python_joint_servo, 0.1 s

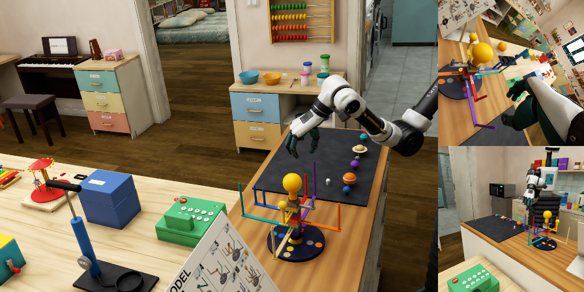R joints 34 6 103 -11 -102 5, 533 -316 241, -5 -15 -99, 97 -26 -1, 37, tips 15 21 124, 24 73 125, 6 73 125, -10 40 66, -21 39 60. Torso joints 443. Base. Camera 1170 646 894, -31 -83 -46, -90 41 -13
arm.servo_j([0.588, 0.103, 1.793, -0.183, -1.777, 0.079])
arm.gripper.move(0.037)
arm.move_thumb(0.015, 0.021, 0.124)
arm.move_index(0.024, 0.073, 0.125)
arm.move_middle(0.006, 0.073, 0.125)
arm.move_ring(-0.010, 0.040, 0.066)
arm.move_little(-0.021, 0.039, 0.060)
torso.move(0.443)
base.move(0.000, 0.000, 0.000)

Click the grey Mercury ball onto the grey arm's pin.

arm.servo_j([0.588, 0.101, 1.796, -0.185, -1.779, 0.077])
arm.move_index(0.025, 0.072, 0.125)
base.move(-0.001, 0.001, -0.005)
